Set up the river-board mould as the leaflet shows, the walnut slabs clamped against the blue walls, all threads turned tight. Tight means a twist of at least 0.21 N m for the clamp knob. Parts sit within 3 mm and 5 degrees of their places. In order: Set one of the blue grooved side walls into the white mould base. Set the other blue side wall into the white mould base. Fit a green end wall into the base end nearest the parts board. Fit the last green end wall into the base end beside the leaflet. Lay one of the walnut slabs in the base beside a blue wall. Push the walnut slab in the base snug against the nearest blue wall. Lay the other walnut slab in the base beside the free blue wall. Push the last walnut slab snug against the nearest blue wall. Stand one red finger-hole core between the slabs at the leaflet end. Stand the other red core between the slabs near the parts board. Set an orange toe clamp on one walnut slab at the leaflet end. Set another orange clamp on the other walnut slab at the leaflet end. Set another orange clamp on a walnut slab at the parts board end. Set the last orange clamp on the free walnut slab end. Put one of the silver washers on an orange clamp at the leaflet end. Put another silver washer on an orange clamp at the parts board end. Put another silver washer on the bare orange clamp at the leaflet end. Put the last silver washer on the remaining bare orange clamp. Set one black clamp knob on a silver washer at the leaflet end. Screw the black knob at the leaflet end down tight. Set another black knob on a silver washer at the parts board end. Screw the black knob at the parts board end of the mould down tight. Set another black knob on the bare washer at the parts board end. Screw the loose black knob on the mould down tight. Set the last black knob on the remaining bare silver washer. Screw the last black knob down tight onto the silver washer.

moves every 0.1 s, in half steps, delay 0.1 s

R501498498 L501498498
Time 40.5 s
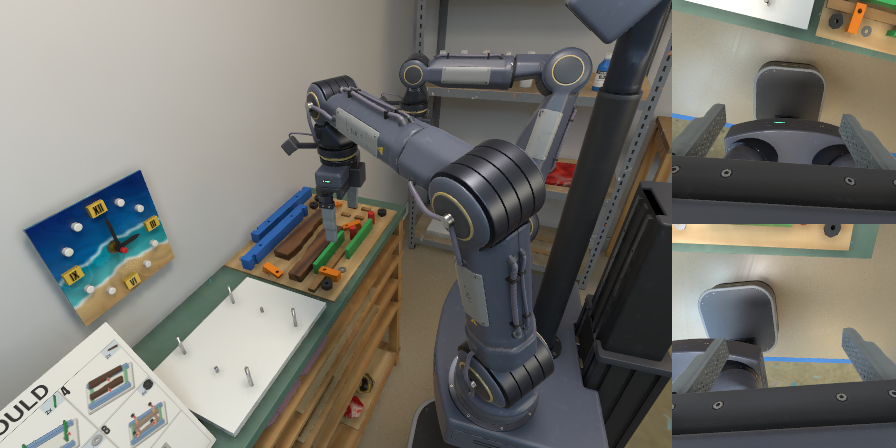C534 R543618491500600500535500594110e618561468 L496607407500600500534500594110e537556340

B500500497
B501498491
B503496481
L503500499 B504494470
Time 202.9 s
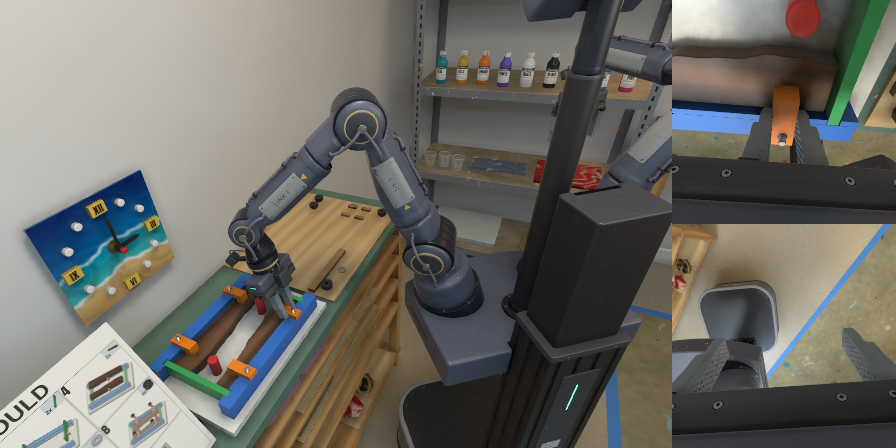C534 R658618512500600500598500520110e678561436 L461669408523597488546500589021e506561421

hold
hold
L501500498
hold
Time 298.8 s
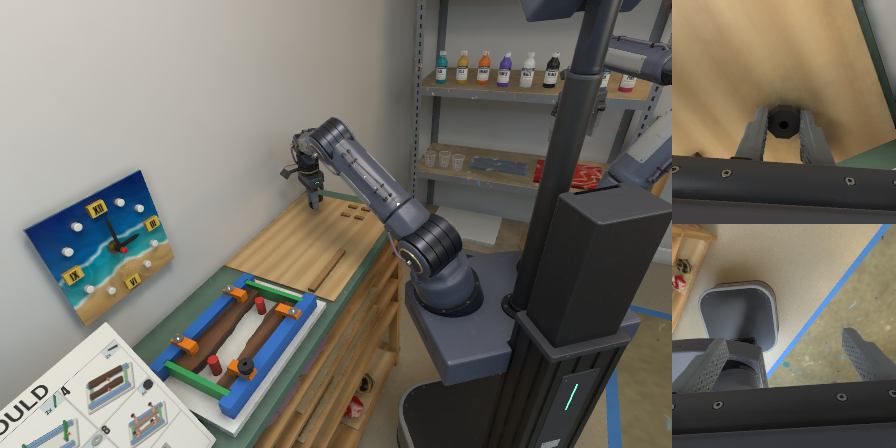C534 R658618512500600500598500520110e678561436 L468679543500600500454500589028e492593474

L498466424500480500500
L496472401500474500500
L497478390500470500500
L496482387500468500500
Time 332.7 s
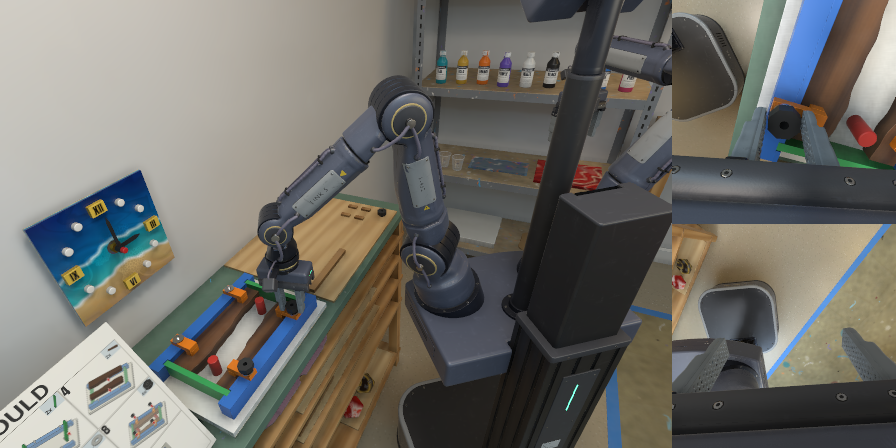C534 R658618512500600500598500520110e678561436 L464664406500600501403500524029e524556413

hold
L502500501500524500500
L502500501500564500500
L502500501500596500500
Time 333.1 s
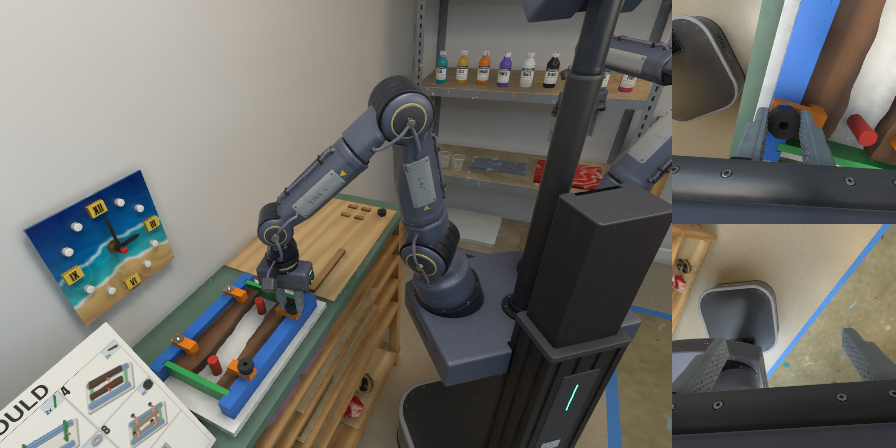C534 R658618512500600500598500520110e678561436 L464664406500600501405500530028e524556413

L502500501500606500500
L503500499500608500500
L503500499500608500500
L503500499500608500500
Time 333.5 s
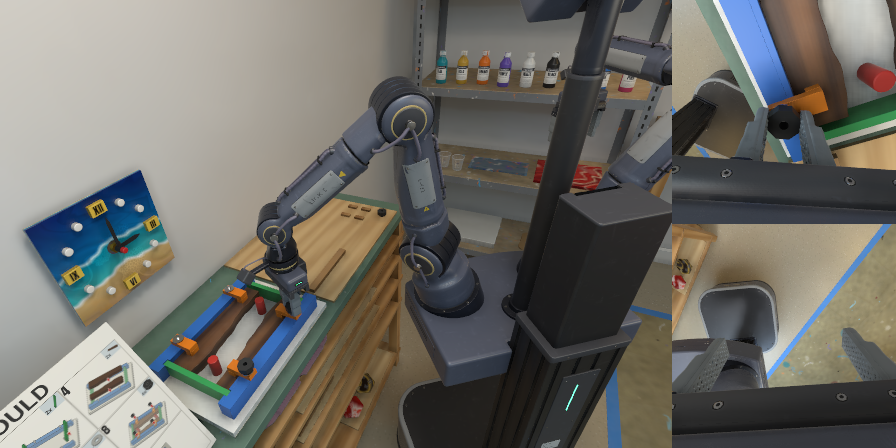C534 R658618512500600500598500520110e678561436 L464664407501600500448500586028e524556411

L503500499500610500500
L503500499502608501500
L503500499502608501500e507504477
L503500499502608501500
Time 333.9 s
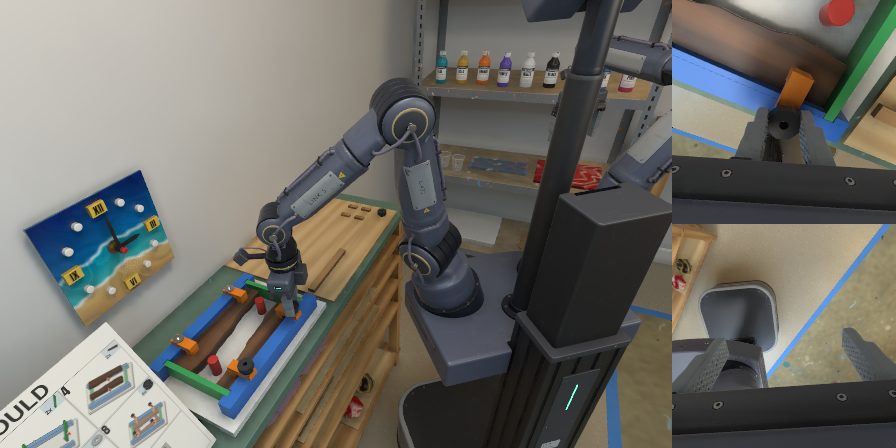C534 R658618512500600500598500520110e678561436 L464664407501600500523500597028e524556410

L503500499502608501500
L503500499502610501500
L503500499503610499500
L503500499503608499500
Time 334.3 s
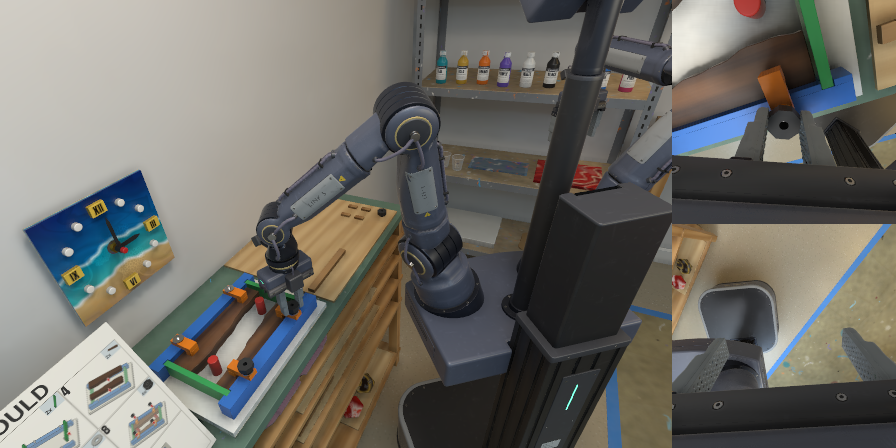C534 R658618512500600500598500520110e678561436 L464664407500600499584500554028e525557405

L501500498503606499500
L501500498501610498500
L501500498501608498500
L501500498501608498500e503526433
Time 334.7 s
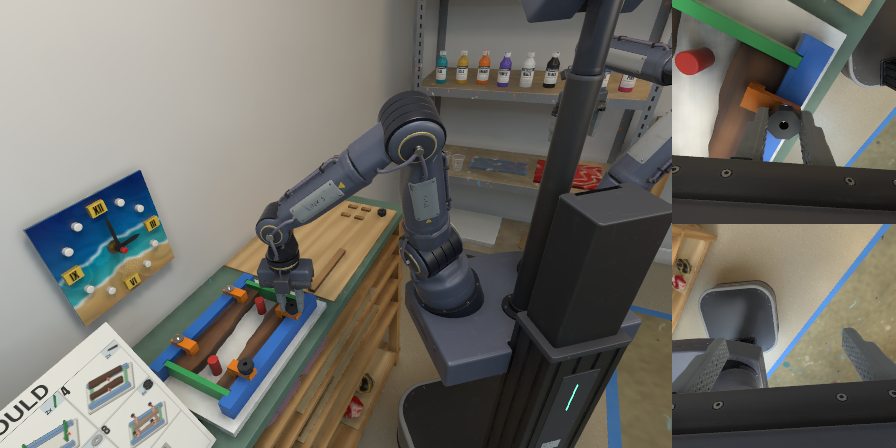C534 R658618512500600500598500520110e678561436 L464664407500600500598500480028e526559397

L501500498501608498500
L501500498501598498500
L501500498501580498500
L501500498501566498500
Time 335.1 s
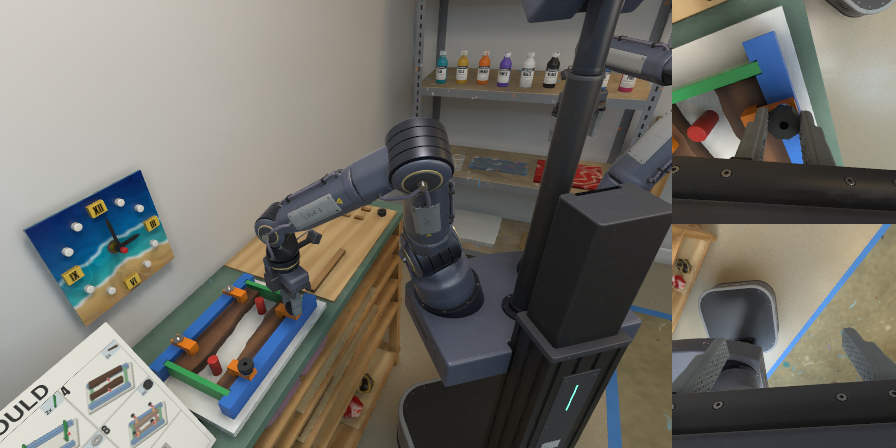C534 R658618512500600500598500520110e678561436 L464664407500600500557500418028e527565383

L501500498500564500500
L501500498500548500500
L501500498500524500500
L500500500500490500500
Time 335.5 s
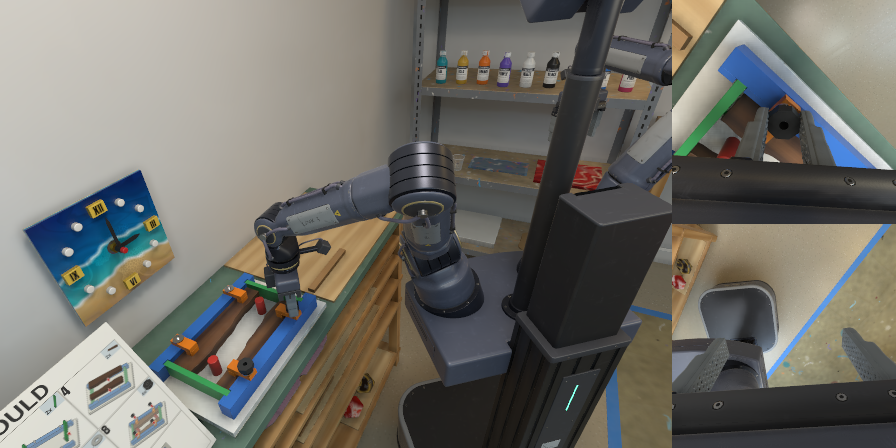C534 R658618512500600500598500520110e678561436 L464664407500600500517500401028e527570376

hold
hold
hold
hold
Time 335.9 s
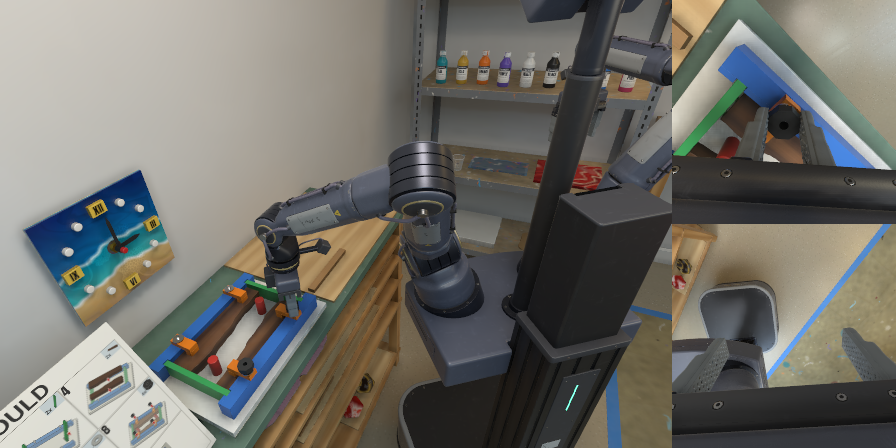C534 R658618512500600500598500520110e678561436 L464664407500600500521500402028e527570376

L500500500500508500500
L500500500500518500500
L500500500500524500500
L500500500500524500500
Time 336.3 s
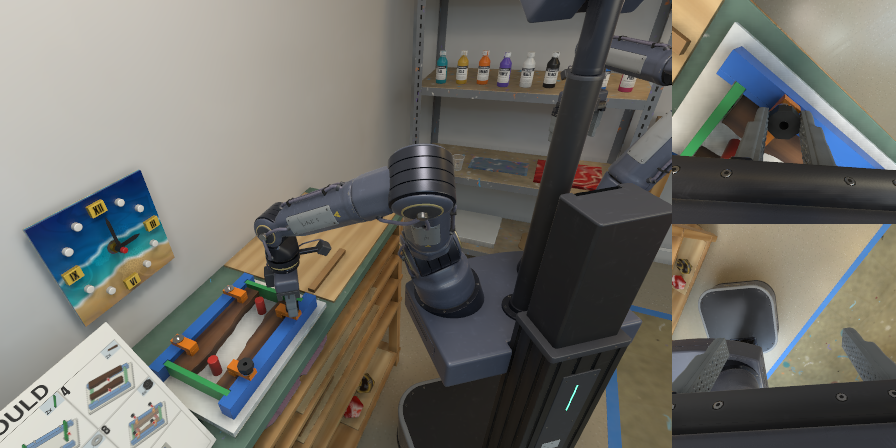C534 R658618512500600500598500520110e678561436 L464664407500600500514500401028e527570375

L500500500500516500500
hold
hold
L500500500500502500511
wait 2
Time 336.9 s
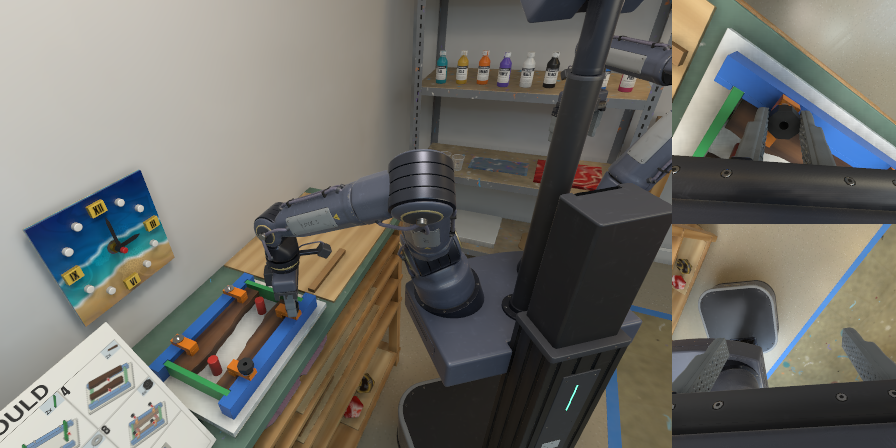C534 R658618512500600500598500520110e678561436 L464664407500600500506500400028e526572374

hold
hold
hold
hold
hold
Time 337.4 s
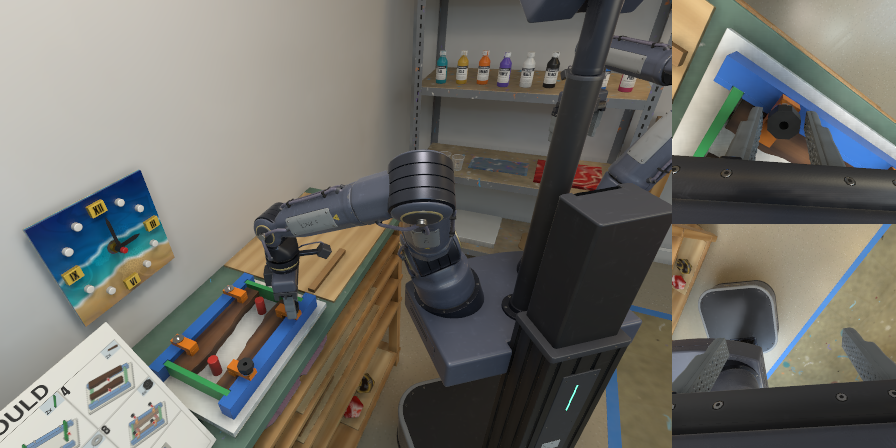C534 R658618512500600500598500520110e678561436 L464665407500600500505500400039e526572374

L502486501
L505472504500498500500
L516458523500488500500
L527454546500478500500
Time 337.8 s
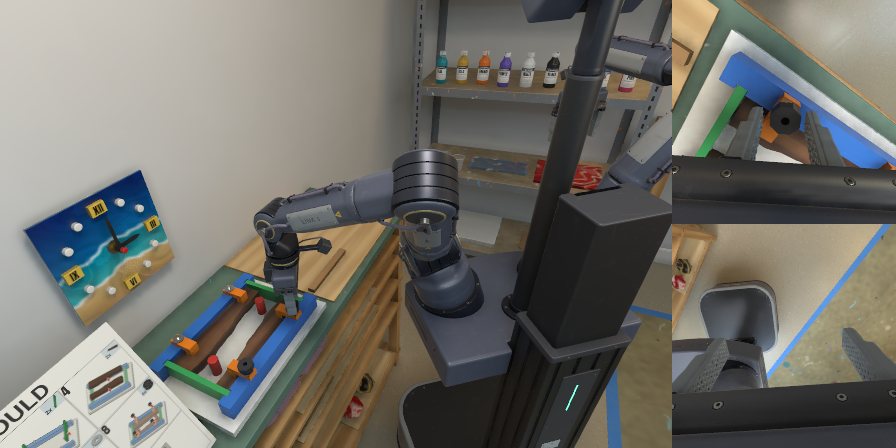C534 R658618512500600500598500520110e678561436 L465661407500600500506500400039e528572373

L538470565500470500500
L544494574500464500500
L546506580500462500500
L547508582501460498500
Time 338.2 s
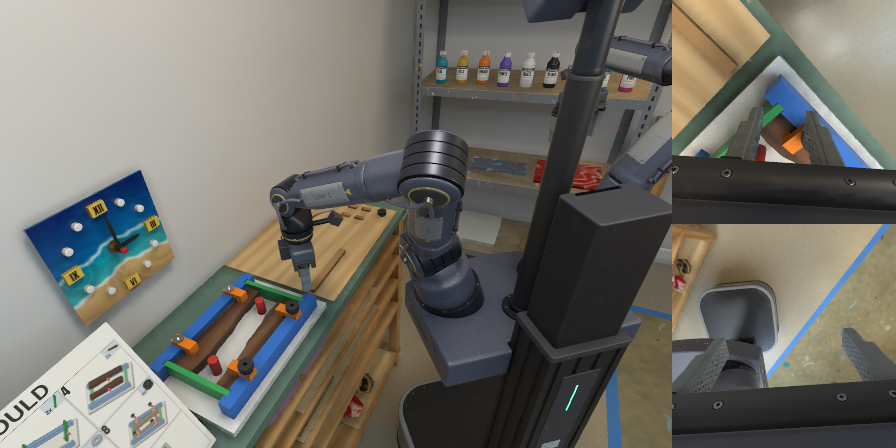C534 R658618512500600500598500520110e678561436 L473656421499600500528500404039e531567379

L545508583501460498500
L539506585500460500500
L531506588502462501500
L527506592503460499500
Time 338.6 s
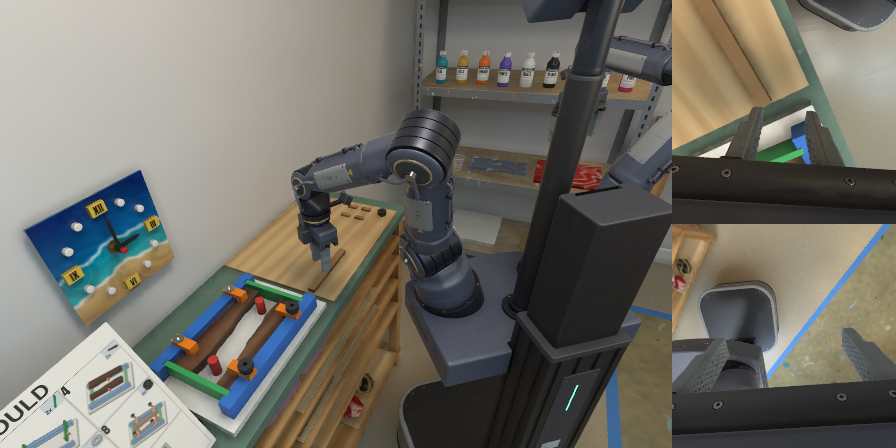C534 R658618512500600500598500520110e678561436 L481658439500600499554500416039e529563387

L522506594503460499500
L519506595500460500500
L518506597500460500500
L516506596503462499500
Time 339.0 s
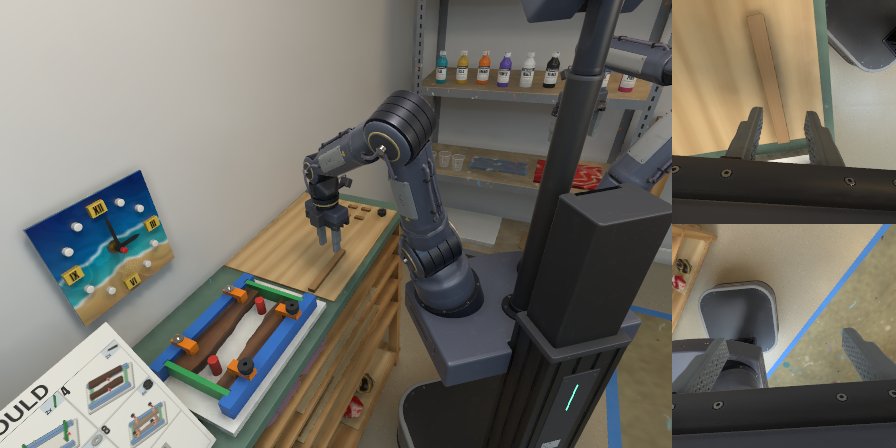C534 R658618512500600500598500520110e678561436 L486659458500600499575500434039e522559401

L513506599503460499500
L506506600500460500500
L499506606500460500500
L494506606502462501500
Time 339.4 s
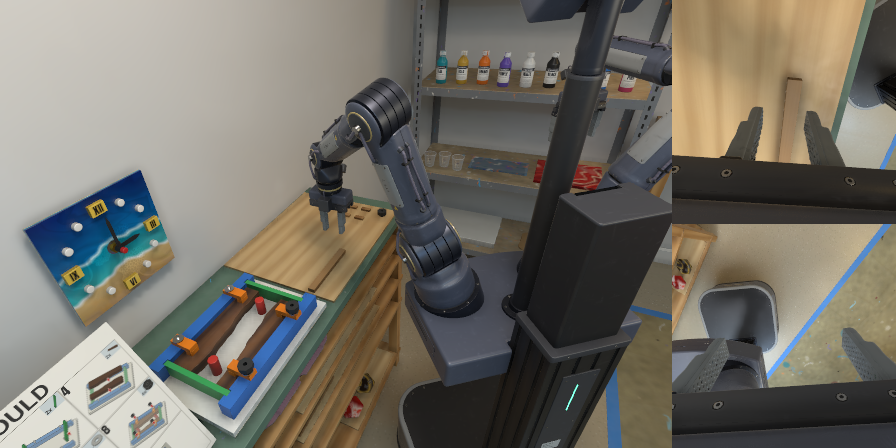C534 R658618512500600500598500520110e678561436 L487661479500600499591500458039e515558418

L493506607502462501500
L492506609502462501500
L489506608502462501500
L485506606500462500500
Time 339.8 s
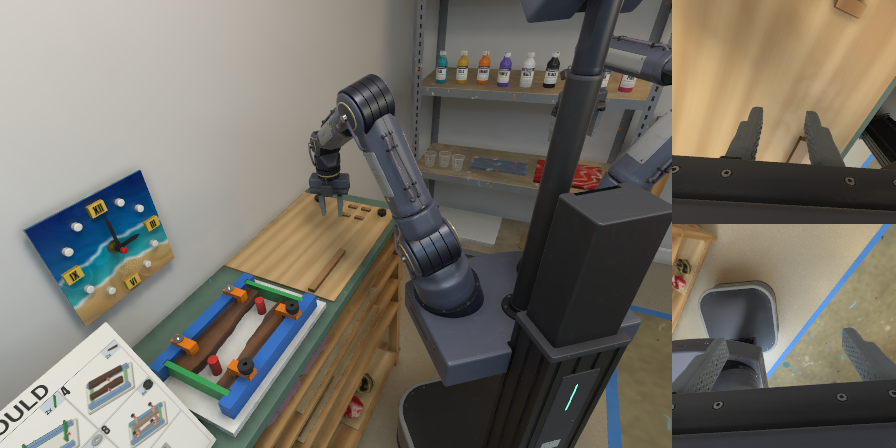C534 R658618512500600500598500520110e678561436 L486662502500600500599500484039e511561439

L480506608500464500500
L475506608502466501500
L471506608502464501500
L469504603502466501500
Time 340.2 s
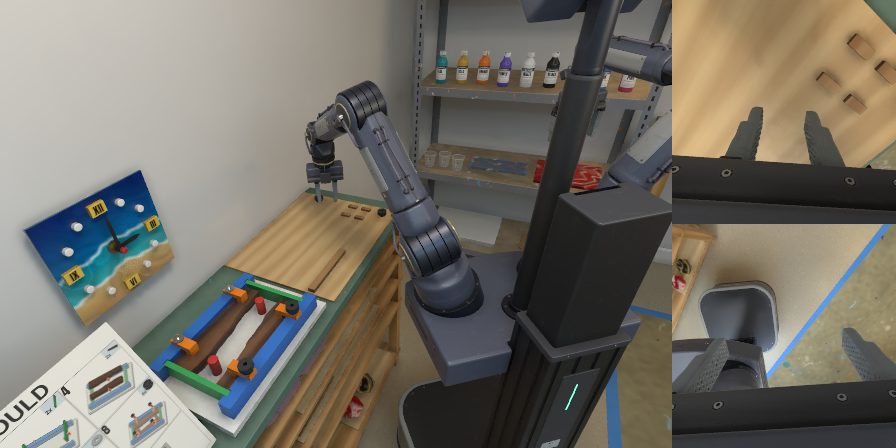C534 R658618512500600500598500520110e678561436 L481664525500600499599500511039e509569459

L469504603502468501500
L469506603502468501500
L473510589502472501500
L479514572502476501500
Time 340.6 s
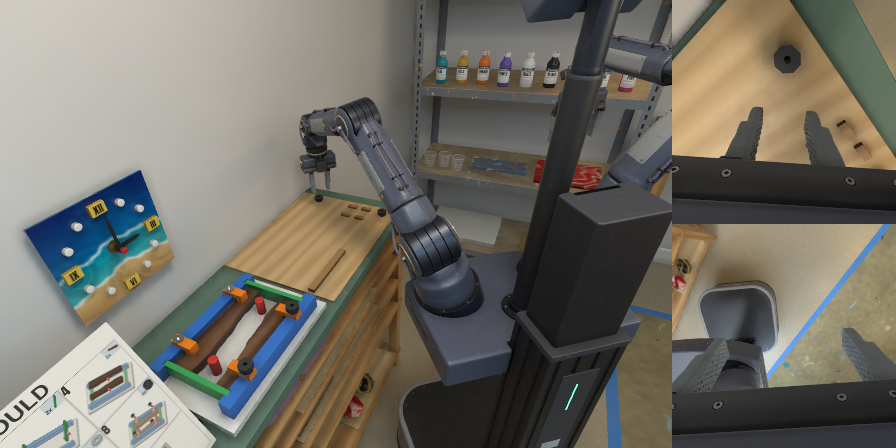C534 R658618512500600500598500520110e678561436 L475665547500600499594500534039e508582477

L488516545502484501500
L492518521
L495510506502498501500
hold
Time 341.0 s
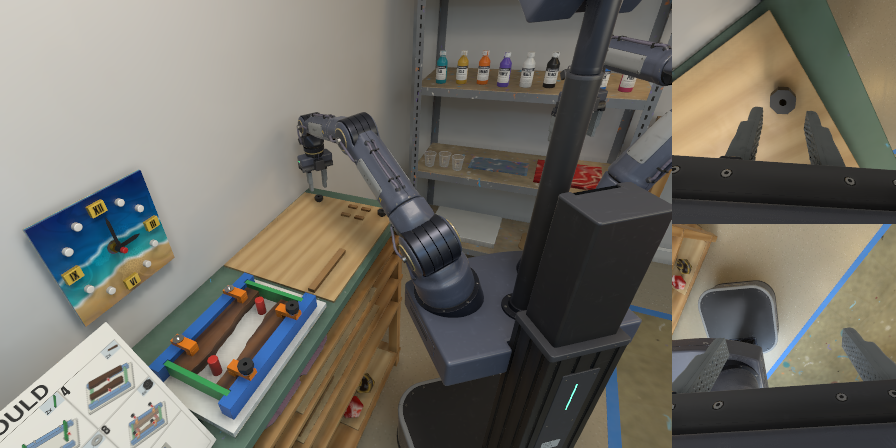C534 R658618512500600500598500520110e678561436 L472669555500600499590500543039e507594487

hold
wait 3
L502498496
hold
hold
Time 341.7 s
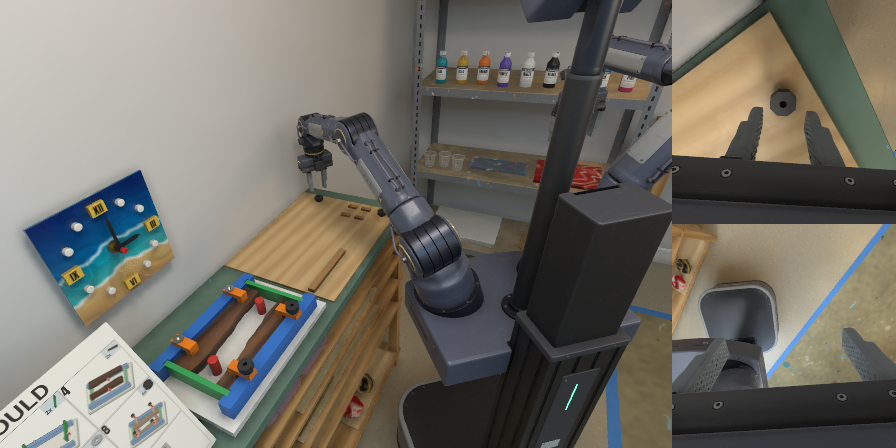C534 R658618512500600500598500520110e678561436 L472669555500600500590500543039e507594487

hold
L499506497500498500500
L499518497500496500500
L499532497
L498538499500496500500
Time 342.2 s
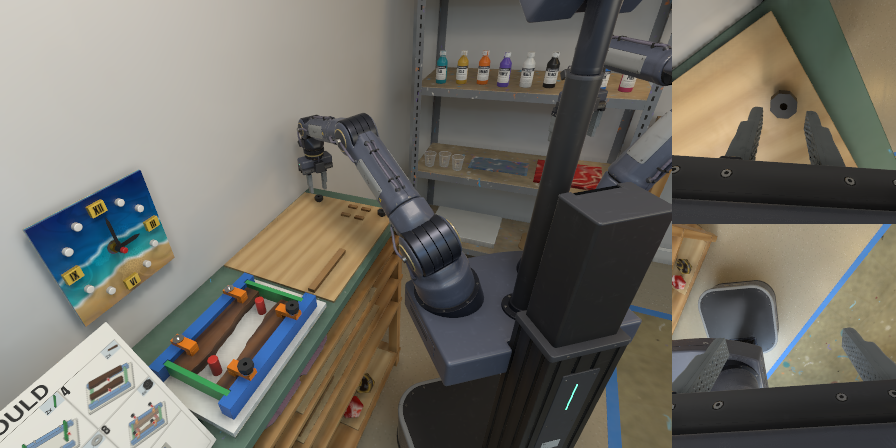C534 R658618512500600500598500520110e678561436 L472672555500600500590500544039e507595487

L498536499
L499528497
L502520496
L501510498
